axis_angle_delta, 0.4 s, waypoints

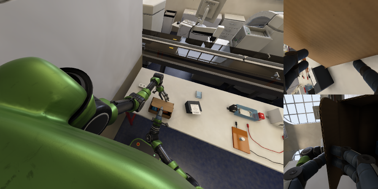R 439 54 204, 98 16 -10, -9 -2 -100, 0, tips 0 -9 145, 12 7 146, -12 7 146. L 585 73 115, -37 -72 -59, 34 49 -81, 80, tips 0 49 146, 12 -48 147, -12 -48 147. Base. Camera 92 35 931, 45 27 -85, 52 -86 0

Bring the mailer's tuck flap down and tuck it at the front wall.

right position: 0.7 0.1 -2.9; rotation: 0.16 -0.99 0.02 2.5; thumb: 0.0 2.3 -1.3; index: 0.0 -1.9 -1.0; middle: 0.0 -1.9 -1.0
left position: 0.0 0.0 -0.1; rotation: -0.45 0.89 0.10 0.2; gripper: 8.0; thumb: 0.0 0.0 0.0; index: 0.0 0.0 0.0; middle: 0.0 0.0 0.0
base: 0.0 0.0 0.0
